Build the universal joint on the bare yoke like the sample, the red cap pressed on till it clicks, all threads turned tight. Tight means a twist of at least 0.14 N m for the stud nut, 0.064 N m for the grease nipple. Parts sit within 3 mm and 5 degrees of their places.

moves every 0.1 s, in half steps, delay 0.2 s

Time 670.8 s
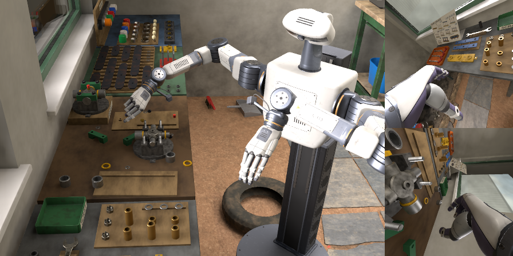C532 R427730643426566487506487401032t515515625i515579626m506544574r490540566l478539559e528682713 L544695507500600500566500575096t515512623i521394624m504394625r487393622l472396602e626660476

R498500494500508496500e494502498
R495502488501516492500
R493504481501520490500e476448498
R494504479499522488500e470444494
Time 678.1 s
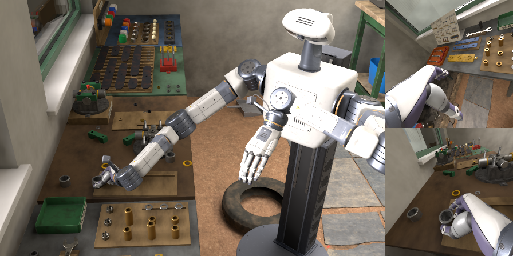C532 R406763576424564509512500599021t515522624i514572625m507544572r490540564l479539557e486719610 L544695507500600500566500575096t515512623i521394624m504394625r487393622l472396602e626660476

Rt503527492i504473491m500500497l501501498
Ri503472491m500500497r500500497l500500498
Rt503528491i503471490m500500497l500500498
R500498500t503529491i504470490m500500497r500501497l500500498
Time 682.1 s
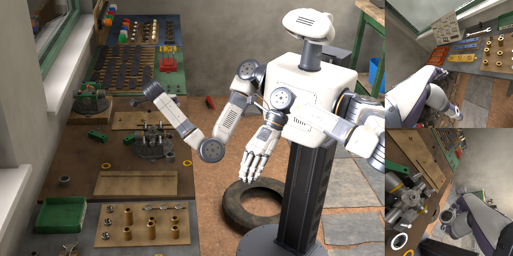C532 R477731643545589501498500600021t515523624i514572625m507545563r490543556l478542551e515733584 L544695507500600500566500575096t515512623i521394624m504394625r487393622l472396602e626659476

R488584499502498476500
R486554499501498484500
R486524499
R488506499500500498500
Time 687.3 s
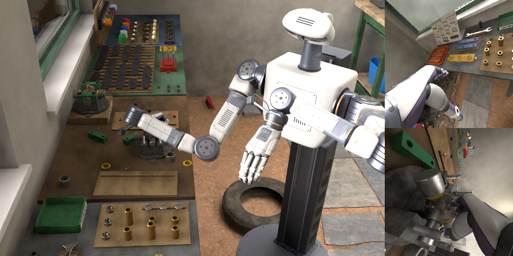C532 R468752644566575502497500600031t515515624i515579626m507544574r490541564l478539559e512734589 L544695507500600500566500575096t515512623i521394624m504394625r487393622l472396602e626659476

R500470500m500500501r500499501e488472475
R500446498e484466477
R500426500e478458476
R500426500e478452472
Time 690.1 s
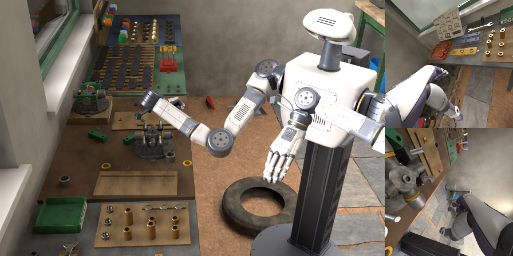C532 R485733644566575502497500600033t515514625i515580626m506544577r490540566l479539559e523722581 L562695508500600500566500575096t515512623i521394624m504394625r487393622l472396602e644660477

Rt500483497i506514497m501554530
Rm502538509
Rm501519500
hold
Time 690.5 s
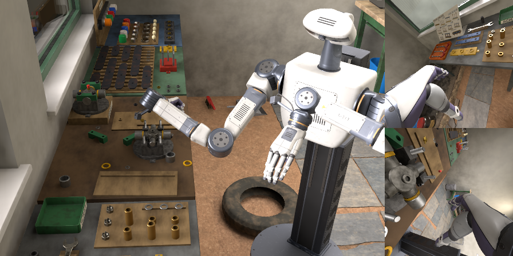C532 R485733644566575502497500600093t515490624i522602625m506594626r490540566l479539559e524722581 L562695508500600500566500575096t515512623i521394624m504394625r487393622l472396602e644660477

hold
hold
R490500499498494504500t500516502i501492500m500489500
R480502498495486508500t500517502i501491500m500488500
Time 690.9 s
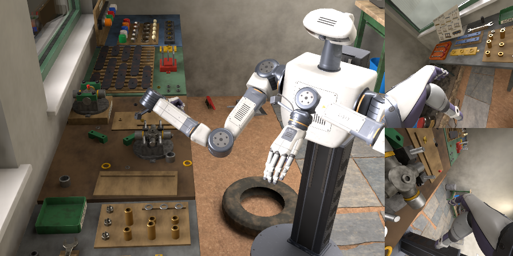C532 R485733644566575502497500600096t515488623i523602626m506606625r490540566l479539559e524722581 L562695508500600500566500575096t515512623i521394624m504394625r487393622l472396602e645660477

R464504499493476513500i500491500m500488500e504506502
R452508498491466517500t500503500i500498499m500495500e506510504
R444508500487460519500t500501500i500497500m500495500e504512506
R440508497485458519500t500499500i500501500m501500500e500504504
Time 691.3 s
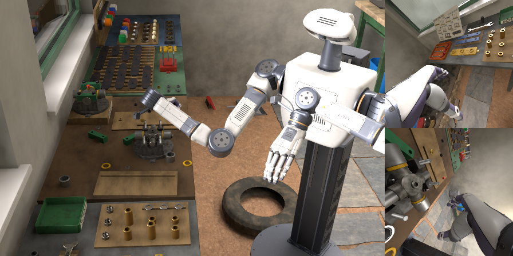C532 R480734644560580507484503599073t515504625i524592626m506593625r490540566l479539559e524722581 L562695508500600500566500575096t515512623i521394624m504394625r487393622l472396602e644660477

R438508499483458519500t501508500i500498500m500496500r500500499l500500499
R438510501481458519500t500501500m500498500r500501500l500500501
R438510501479458516500t500510500i500495500m500493499r500501499l500500499
R442510502479460514500t500497500i500499500m500501500r500500501l500500501
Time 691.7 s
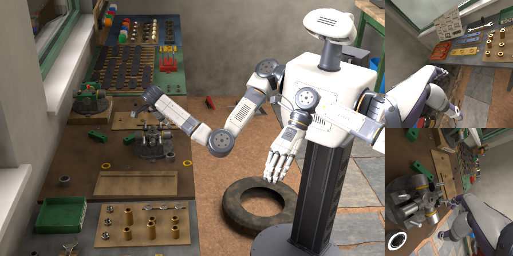C532 R466736644546588514453511588067t515508625i524590626m506589625r490540565l479539559e524722582 L562695508500600500566500575096t515512623i521394624m504394625r487393622l472396602e644660477

R452516500481466511500t500496499m500502500
R464520501485474509500
R480520500492486505500
R492514499
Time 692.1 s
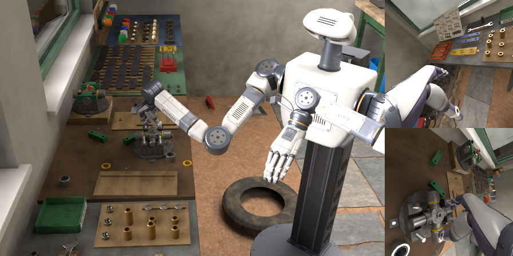C532 R454739644534593511431517570068t515506625i524588626m506589625r490540566l479539560e521720583 L562695508500600500566500575096t515512623i521394624m504394625r487393622l472396602e645660477

R498508498
R500504500500500500500
hold
hold
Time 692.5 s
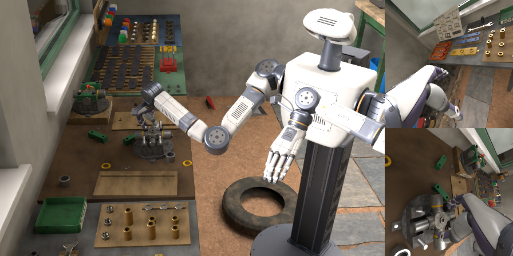C532 R452742644532594510428517567069t515505624i524588626m506589625r490540566l478539560e520721584 L562695508500600500566500575096t515512623i521394624m504394625r487393622l472396602e645660477

hold
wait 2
R504512500
R506524500
R504532498
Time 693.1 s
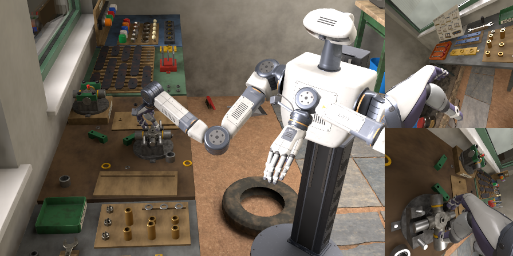C532 R452742644532594510428517567069t515505624i524588626m506589625r490540566l478539560e520721584 L562695508500600500566500575096t515512623i521394624m504394625r487393622l472396602e645660477

R502530498500498502500
R502526500
R502518500500500500500
R500510500
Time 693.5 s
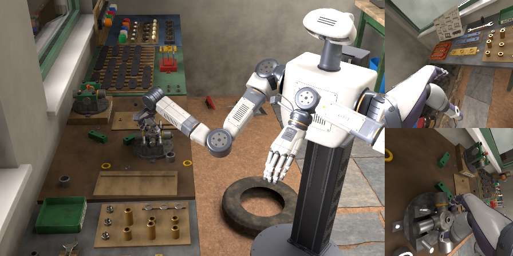C532 R453749644532594511427517566069t515505624i524588626m506589625r490540566l478539560e523724584 L562695508500600500566500575096t515512623i521394624m504394625r487393622l472396602e644660477

hold
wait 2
Rt500507500i500496500m500495500
hold
Rt500506500i500501500m500495500
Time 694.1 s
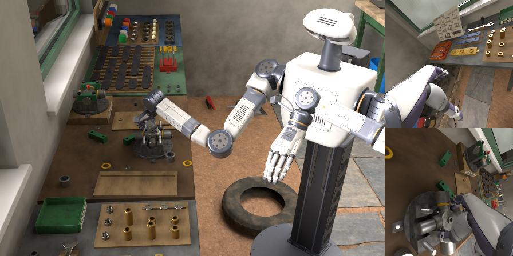C532 R453751644532594511427517566069t515505624i524589626m506589625r490540566l478539560e524725584 L562695508500600500566500575096t515512623i521394624m504394625r487393622l472396602e644660477

Rt500505500m499500500
Rt500508500i500496500m500497500r500500499l500500499
Rt502524497i499486499m500488498r500500497l501500497
R500500500t503538491i499479498m500480496
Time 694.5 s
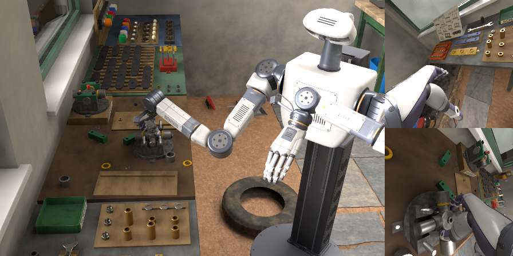C532 R453751644532594510427517566061t515511624i523588626m506585625r490540566l478539560e524725584 L562695508500600500566500575096t515512623i521394624m504394625r487393622l472396602e644660477

Rt504541488i499481498m499478495r500500497l501500497
Rt504543486i499479497m498477494r500500497l501500497
Rm498476494r500500497
Rr500500497l500500498
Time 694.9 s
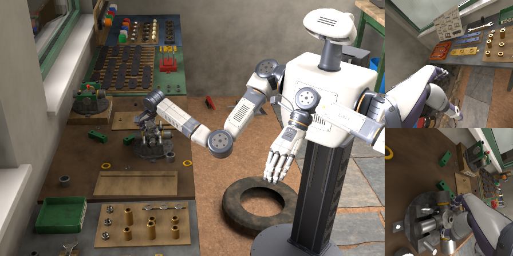C532 R453750644532594511427517566053t515515624i523582625m507583625r490540563l479539557e524725584 L562695508500600500566500575096t515512623i521394624m504394625r487393622l472396602e645660477

Rm498476493r500500497l500500498
hold
Rr500501498l500501498
R502496500
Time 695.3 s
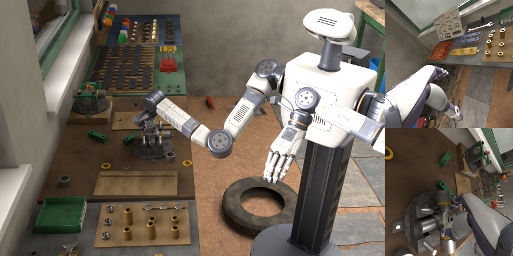C532 R453750644532594511427517566052t515516624i522582625m507583625r490540559l479539554e524725584 L562695508500600500566500575096t515512623i521394624m504394625r487393622l472396602e644660477

R502490500
R500482500i500479497r499501499l500501499
R500470500
R500450500
R500434502i499478497m498477494r500502499l500501499
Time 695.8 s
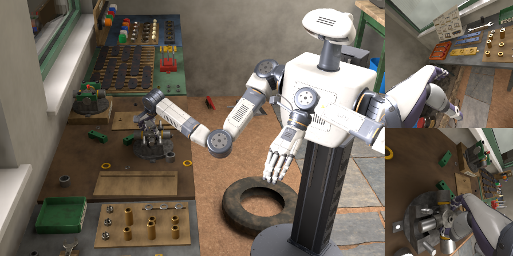C532 R453750644532594510427518566052t516516624i522582625m507583625r490541557l479540552e523725584 L561695508500600500566500575096t515512623i521394624m504394625r487393622l472396602e644660477

R500426502
R498418502
R498430500
R500450500
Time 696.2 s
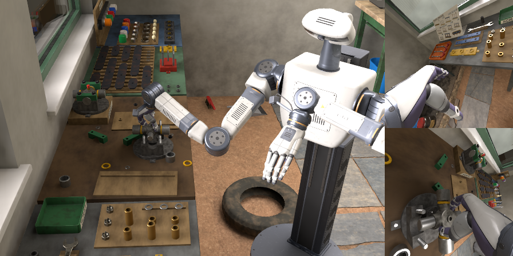C532 R453741644532594510427518566051t518516624i521582626m508583625r490543556l478542551e521721584 L561695508500600500566500575096t515512623i521394624m504394625r487393622l472396602e644660477

R502474498
hold
hold
hold
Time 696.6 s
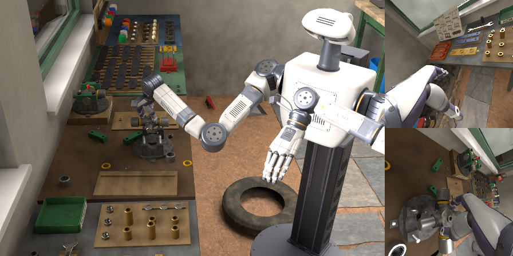C532 R452733645532594511427517566051t518517624i521582626m508583625r490543556l478542551e517717584 L561695508500600500566500575096t515512623i521394624m504394625r487393622l472396602e644660477

hold
hold
hold
R504484498502494504500
R504482496502484506500
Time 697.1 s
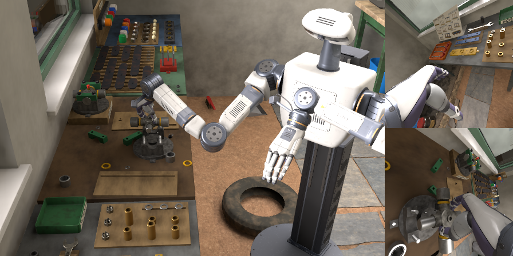C532 R452733645532594511427518566051t519517624i521582626m508583625r490543556l478542551e517717584 L561695508500600500566500575096t515512623i521394624m504394625r487393622l472396602e644660477

R504478496502472504500
R504476494500462502500
R504476494500458502500
R504478496500456502500
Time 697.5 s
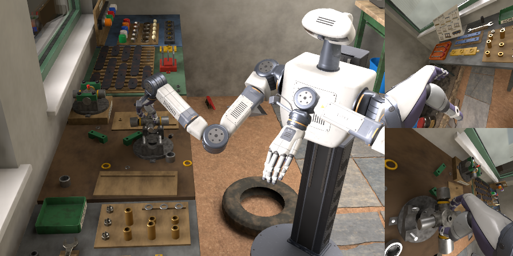C532 R452732644528595516418515555051t519517624i521582626m508583625r490543556l478542551e519718583 L561695508500600500566500575096t515512623i521394624m504394625r487393622l472396602e644660477

R506476496500454500500
R506476496500454500500
R506478494500454502500
R506482494500454502500
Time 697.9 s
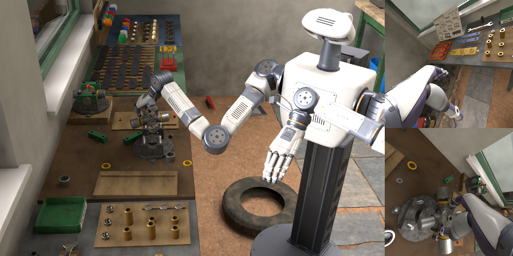C532 R452730644521595524404515525051t519517624i521582626m508583625r490543556l478542551e520719583 L561695508500600500566500575096t515512623i521394624m504394625r487393622l472396602e644660477

R508488495500454500500
R508492495500454500500
R508494495500454500500
R506494496500454502500
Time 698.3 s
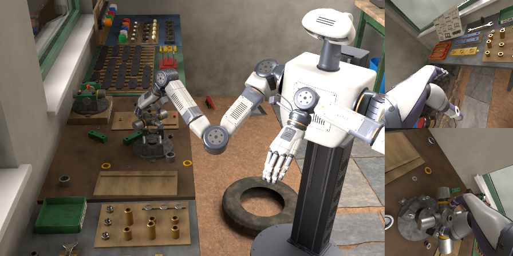C532 R453730644512595530402515491051t519517624i521582626m508583625r490543556l478542551e520720584 L561695508500600500566500575096t515512623i521394624m504394625r487393622l472396602e645660477

R506494498500454502500
R508494497500454500500
R508494497500454500500
R508496499500454500500
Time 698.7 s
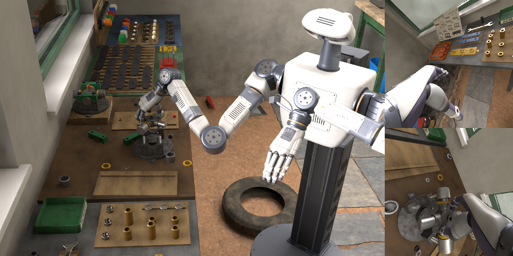C532 R453732643500595533410515458051t519517624i521582626m508583625r490543556l478542551e518723588 L561695508500600500566500575096t515512623i521394624m504394625r487393622l472396602e645660477

R506498498498456500500
R506498498498462500500
R506506498500472502500
R506514496500484502500e506510504
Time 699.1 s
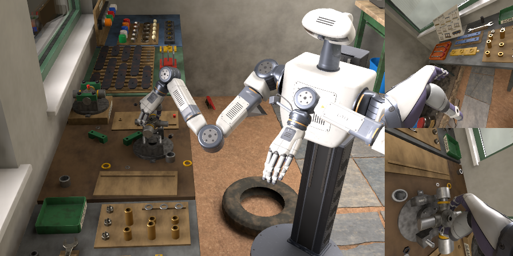C532 R453734643490595531429515431051t519517624i521582626m508583625r490543556l478542551e516725593 L561695508500600500566500575096t515512623i521394624m504394625r487393622l472396602e645660477

R506518496500492500500e510510497
R506518496e510510495
R506512498e508508497
R504502498e504504496
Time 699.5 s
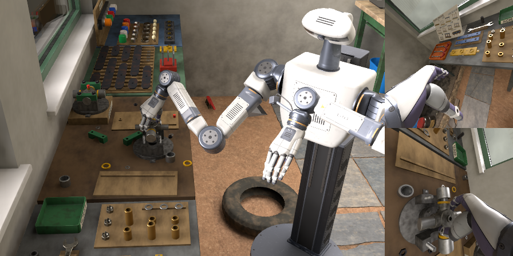C532 R453740643486595530437515424051t519517624i521582626m508583625r490543556l478542551e517727595 L561695508500600500566500575096t515512623i521394624m504394625r487393622l472396602e645659477

R504492498e500498496
Re500498498
hold
hold
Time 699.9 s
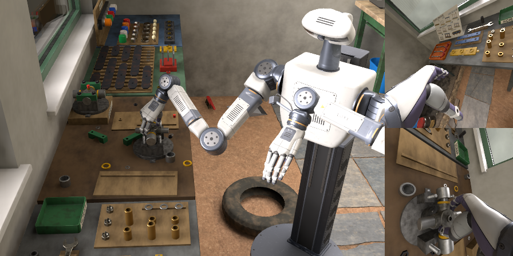C532 R453744643486595530437515424051t519517624i521582626m508583625r490543556l478542551e519729595 L561695508500600500566500575096t515512623i521394624m504394625r487393622l472396602e644660477

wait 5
R506482496
R508480497
hold
hold
hold
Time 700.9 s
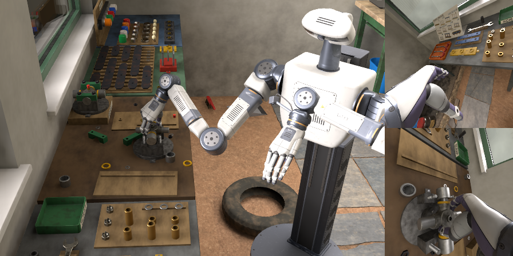C532 R454743643487595530437515424051t519517624i521582626m508583625r490543556l478542551e519729595 L561695508500600500566500575096t515512623i521394624m504394625r487393622l472396602e644660477

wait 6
R504488498500498500500
R502490500500496500500
R504494500500496500500
R504498498
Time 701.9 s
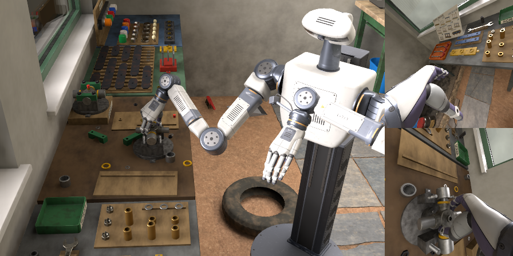C532 R454743643486595529438515423051t519517624i521582626m508583625r490543556l478542551e519729595 L561695508500600500566500575096t515512623i521394624m504394625r487393622l472396602e644660477

R504498498
R504496496
hold
hold
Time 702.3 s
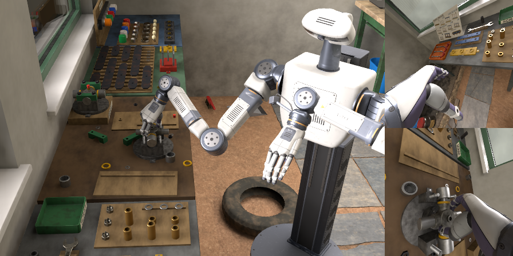C532 R453746644486595529439515422051t519517624i521582626m508583625r490543556l478542551e519730596 L561695508500600500566500575096t515512623i521394624m504394625r487393622l472396602e645660477

R504484498500500500500
hold
R504486498
R506492498
R506500498
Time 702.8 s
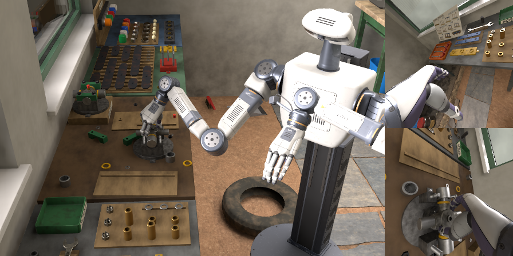C532 R453746643486595529439515422051t519517624i521582626m508583625r490543556l478542551e519730596 L561695508500600500566500575096t515512623i521394624m504394625r487393622l472396602e645660477

R504502498
R504498498
R504492498
R504490498
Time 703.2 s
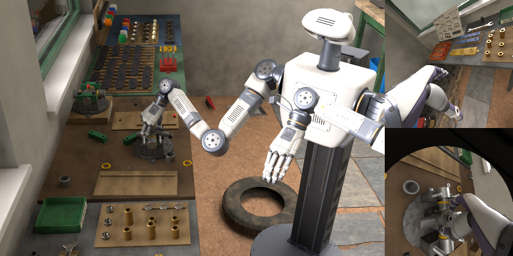C532 R453749643486595529439515422051t519517624i521582626m508583625r490543556l478542551e520731596 L561695508500600500566500575096t515512623i521394624m504394625r487393622l472396602e645660477

hold
hold
R504498502t500526494i501486498m498486497
Rt500504500i500498500m500497500
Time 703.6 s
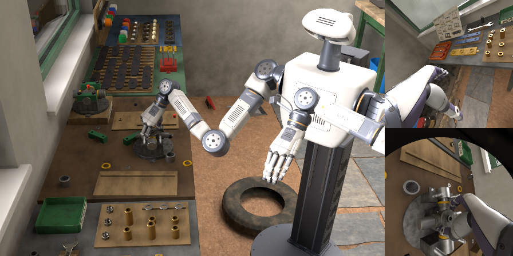C532 R453750643486595529439515422051t519517624i521582626m508583625r490543556l478542551e521731596 L561695508500600500566500575096t515512623i521394624m504394625r487393622l472396602e645660477

Rt500498500i500502500m500502500
Rt500496500i500503500m500504500
Rt499490499i500507500m499507500r500499501l500499501
Rt498488500i501510500m499509500r500499502
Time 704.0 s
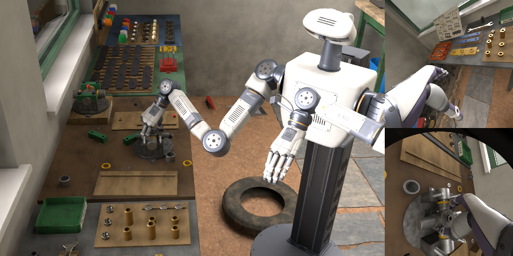C532 R454749643486595529439515422055t519515625i521584626m509585626r490543556l478542551e521731596 L562695508500600500566500575096t515512623i521394624m504394625r487393622l472396602e645660477

Rt497493500i502508500m498505500r500498506l500499504
R500502498i502500500m499498500r500499504l501497505
Rt498501500i501494500m499495500l501499506
Rr500500502
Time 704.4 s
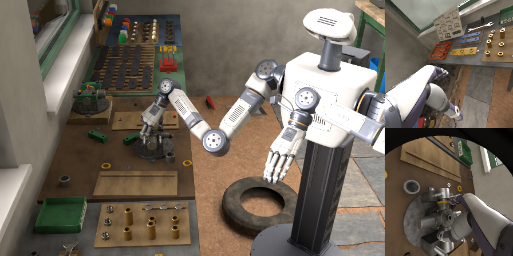C532 R454749644486595529439515422075t517504624i522595626m507593626r490541559l478541552e521731596 L562695508500600500566500575096t515512623i521394624m504394625r487393622l472396602e644660477

Ri500495499l500501503
Ri501496499r500500502l500500502
Rr500500502
Rr500500502
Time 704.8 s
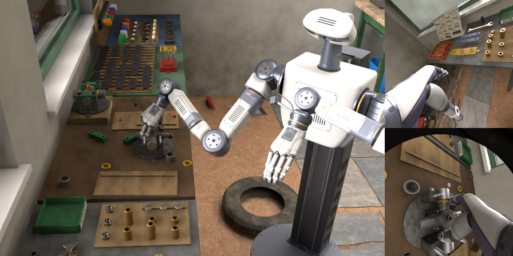C532 R454749643486595529439515422070t515505624i523590626m506589626r490541562l478540558e521731596 L562695508500600500566500575096t515512623i521394624m504394625r487393622l472396602e644660477

Rr500500502
hold
Rr500499501
Ri501499501
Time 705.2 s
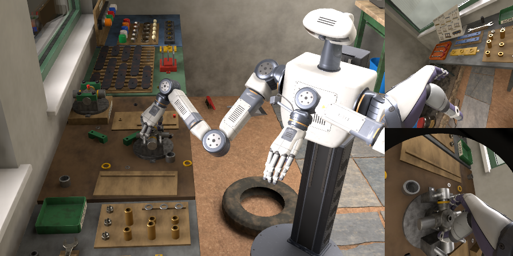C532 R454749643486595529439515422069t515505624i523588625m506589626r490541565l478539560e521731596 L562695508500600500566500575096t515512623i521394624m504394625r487393622l472396602e644660477

hold
hold
hold
Ri501498500
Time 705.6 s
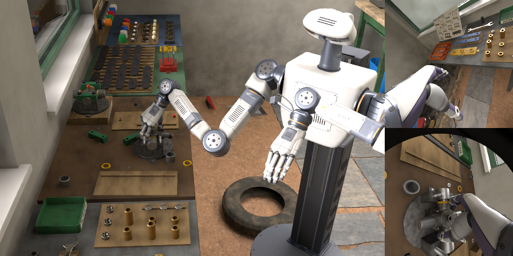C532 R454749643486595529439515422069t515505624i524589625m506589626r490540566l478539560e521731596 L562695508500600500566500575096t515512623i521394624m504394625r487393622l472396602e644660477

hold
hold
hold
hold
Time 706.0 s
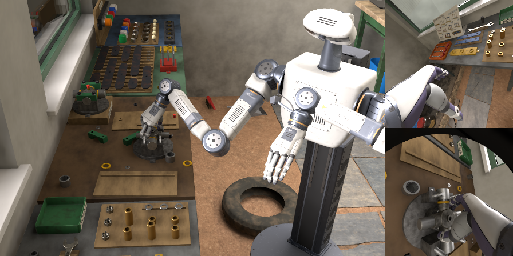C532 R454749643486595529439515422069t515505624i524588626m506589626r490540566l478539560e521731596 L562695508500600500566500575096t515512623i521394624m504394625r487393622l472396602e644660477

hold
hold
hold
hold
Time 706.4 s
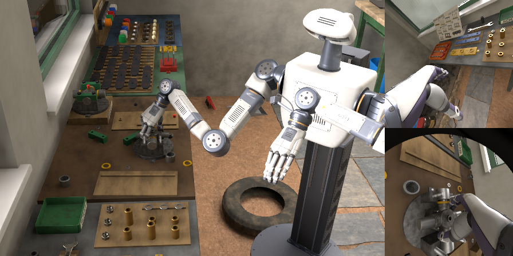C532 R454749643486595529439515422069t515505624i524588625m506589626r490540566l478539560e521731596 L562695508500600500566500575096t515512623i521394624m504394625r487393622l472396602e644660477

hold
hold
hold
hold
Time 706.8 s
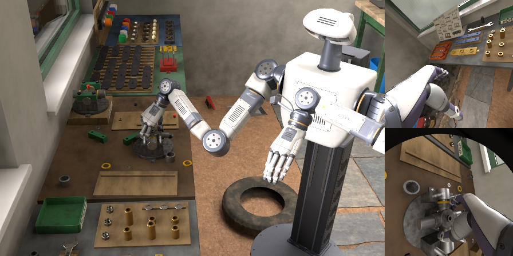C532 R454749643486595529439515422069t515505624i524588625m506589626r490540566l478539560e521731596 L562695508500600500566500575096t515512623i521394624m504394625r487393622l472396602e644660477

R502488500
R502472500
R506450496e482478495
R511434493e479472492
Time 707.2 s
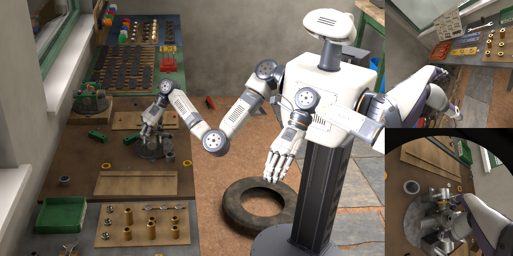C532 R454749643486595529439515422069t515505624i524588625m506589626r490540566l478539560e520731596 L562695508500600500566500575096t515512623i521394624m504394625r487393622l472396602e645660477

R513436489i499501500e481474490
R513448491e483472485
R508470495e489478487
Re496490494
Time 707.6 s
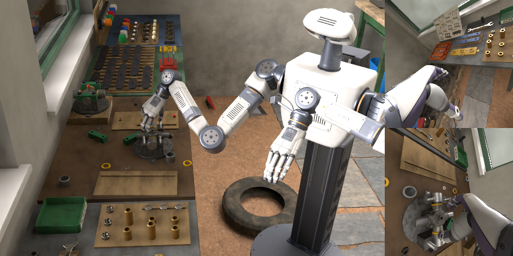C532 R456737642486595529439515422068t515505624i524587626m506589626r490540566l478539560e517726594 L562695508500600500566500575096t515512623i521394624m504394625r487393622l472396602e644660477

hold
hold
hold
hold
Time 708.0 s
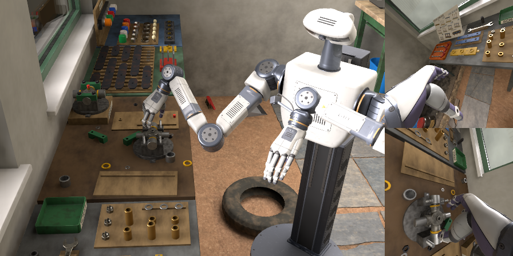C532 R457733641486595529439515422069t515505624i524588626m506589626r490540566l478539560e515723593 L562695508500600500566500575096t515512623i521394624m504394625r487393622l472396602e644660477

R498502500
R496504502
R496504502
hold
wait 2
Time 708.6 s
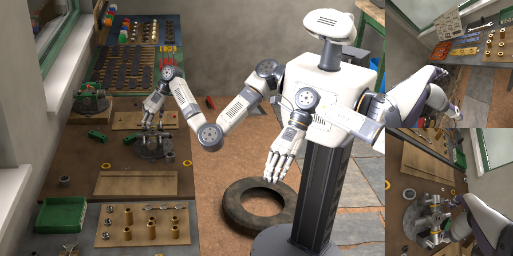C532 R456733642486595529439515422069t515505624i524588626m506589626r490540566l478539560e515723593 L562695508500600500566500575096t515512623i521394624m504394625r487393622l472396602e644660477

Rt500499500i499502500m500497499
Rt500495500i497508500m499479492
Rt500488500i494513500m499463475
Rt500485499i493514498m500464459
Rt500489498i497509498m500479462
